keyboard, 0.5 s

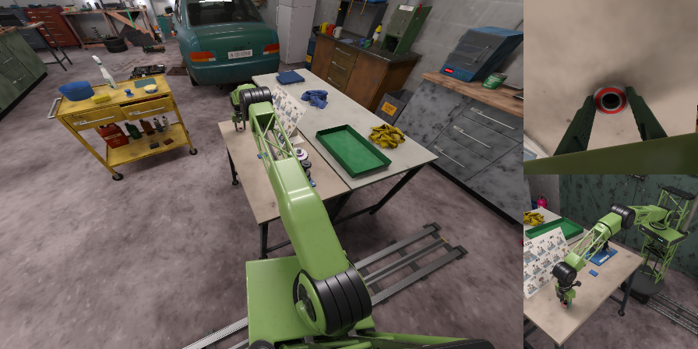R -158 783 1107, 0 100 0, -95 0 -30, 50. Base. Camera 793, 0 76 65, 100 0 0

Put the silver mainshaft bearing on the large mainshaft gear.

> d39 r47 s45 e1 x12
